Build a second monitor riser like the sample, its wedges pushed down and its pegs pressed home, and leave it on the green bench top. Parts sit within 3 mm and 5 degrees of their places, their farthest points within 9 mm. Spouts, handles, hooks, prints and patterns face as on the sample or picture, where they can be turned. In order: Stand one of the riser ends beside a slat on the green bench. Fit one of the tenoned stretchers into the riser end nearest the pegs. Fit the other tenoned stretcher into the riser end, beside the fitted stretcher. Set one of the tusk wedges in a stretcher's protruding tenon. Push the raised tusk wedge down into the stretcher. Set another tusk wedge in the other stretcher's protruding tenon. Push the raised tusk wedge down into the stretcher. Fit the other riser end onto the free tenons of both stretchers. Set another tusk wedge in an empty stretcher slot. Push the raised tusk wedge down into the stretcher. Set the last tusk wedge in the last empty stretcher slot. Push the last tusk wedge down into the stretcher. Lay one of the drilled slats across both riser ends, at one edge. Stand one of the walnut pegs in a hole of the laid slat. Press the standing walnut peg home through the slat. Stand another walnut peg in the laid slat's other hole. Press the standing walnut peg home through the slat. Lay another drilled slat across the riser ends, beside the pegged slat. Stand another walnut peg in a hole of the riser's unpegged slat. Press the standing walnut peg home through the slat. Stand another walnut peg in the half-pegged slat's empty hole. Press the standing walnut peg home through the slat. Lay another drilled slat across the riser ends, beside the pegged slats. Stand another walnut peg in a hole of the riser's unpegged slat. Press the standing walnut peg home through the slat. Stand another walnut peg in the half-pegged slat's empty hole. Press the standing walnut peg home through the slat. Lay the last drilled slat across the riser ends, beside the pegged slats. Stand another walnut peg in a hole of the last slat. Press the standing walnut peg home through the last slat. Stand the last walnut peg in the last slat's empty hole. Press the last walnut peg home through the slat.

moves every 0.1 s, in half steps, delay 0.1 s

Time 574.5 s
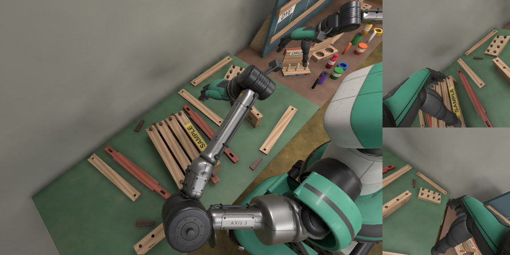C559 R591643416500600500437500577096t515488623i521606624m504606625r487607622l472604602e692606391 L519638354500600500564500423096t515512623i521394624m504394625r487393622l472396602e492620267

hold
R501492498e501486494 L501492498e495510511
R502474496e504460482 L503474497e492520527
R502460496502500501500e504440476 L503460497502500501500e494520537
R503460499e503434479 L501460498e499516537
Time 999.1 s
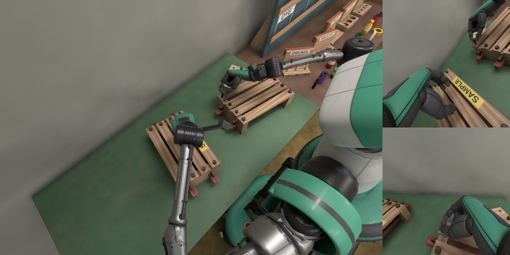C559 R526677404447578467447499585003t515535625i516561626m507544568r490541561l478540555e650645416 L492663343500600505523505403042t515482625i524425625m506425626r490460566l479461560e491630233

R500510500
R502510501
R502508501
R503506497
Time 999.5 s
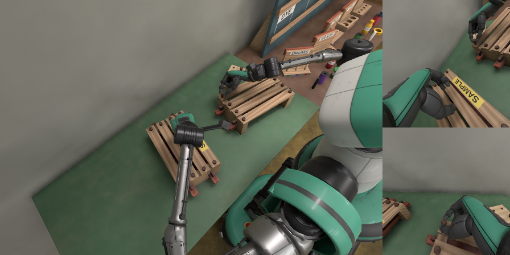C559 R526679405447578466447501585003t515535625i516561626m507544568r490541561l478540555e650645416 L492663343500600505523505403042t515482625i524425625m506425626r490460566l479461560e491630233

R505502494e502492501
R508500493
R508500493
R504502495
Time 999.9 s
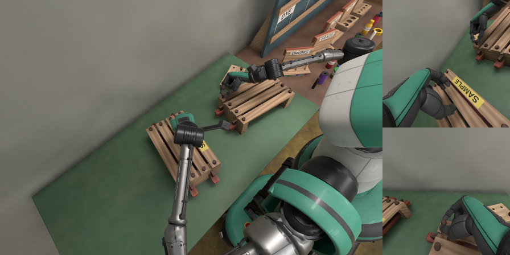C559 R528680403447578466447501585003t515535625i516560626m507544568r490541561l478540555e650644416 L492663343500600505523505403042t515482625i524425625m506425626r490460566l479461560e491630233

R501502498t502507498
R500502500
hold
hold
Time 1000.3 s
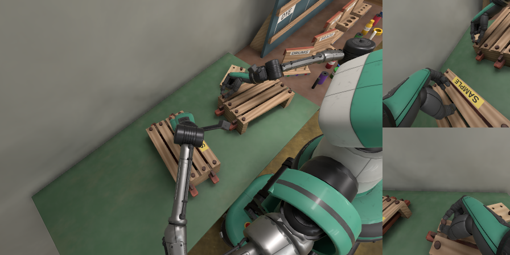C559 R528680403447578466447501585002t515535625i516561626m507544568r490541561l478540555e651644416 L492663343500600505523505403042t515482625i524425625m506425626r490460566l479461560e491630233

hold
hold
Rt500505499i500495499
Rt500502500i500498500
Rt500499500i500501500
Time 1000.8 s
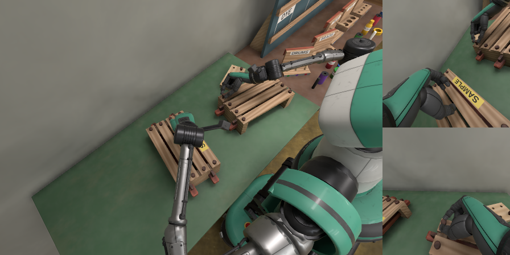C559 R528680403447578466447501585003t515535625i515561626m507544568r490541561l478540555e651644416 L492663343500600505523505403042t515482625i524425625m506425626r490460566l479461560e491630233

Rt500499500
Rt500498500i500502500
Rt500497500i500502500
Rt500494499i499505499m500500501r500500501l500500501
Rt500494499m500499503r500500502l500500502
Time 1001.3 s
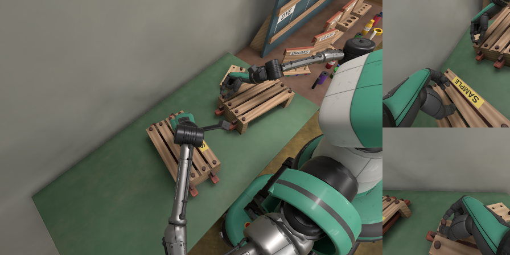C559 R528680403447578466447501585007t515532625i516563626m507544568r490541561l478540555e651644416 L492663343500600505523505403042t515482625i524425625m506425626r490460566l479461560e491630233

Rm500499504r500499503
Rt500498500i500501500r500499503l500500502
Rm499500502r500499503 L503500503t500497500i500503500m500503500
Rm499500502r500500502 L515502524t500491500i500508500m500509500
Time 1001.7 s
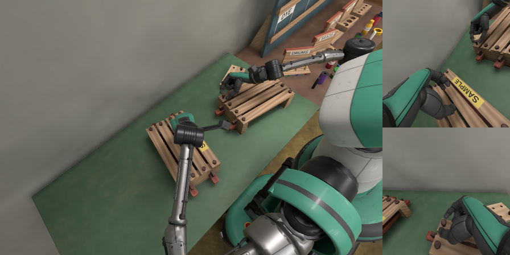C559 R528680403447578466447501585013t515527624i515567625m507543572r490540564l478540557e651644416 L492663343500600505523505403042t515482625i524425625m506425626r490460566l479461560e491630233

Ri500499500l501500501 L529506548498502499500t500488500i500512500m500513500
R502496501m500501502r500500501 L543508574497502501500t500497500i500503500m500502500
R501488503 L552510589497502501500t500494499i499503500m500503499r500500499l500500499e464504609
R502470505l500499501 L558510596t500499500i500503500m500503500r499500500l501500500e472500617
